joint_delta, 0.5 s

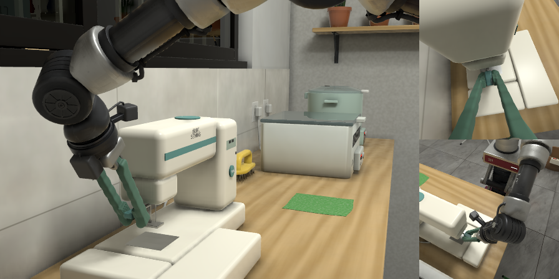R joints -31 66 -27 60 -9 67 113, 677 76 110, -2 -57 -82, -100 1 1, 11. Torso joints 234. Camera 287 714 347, 37 -92 -15, -93 -37 0

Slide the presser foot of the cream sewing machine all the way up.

R500503499492498507500528
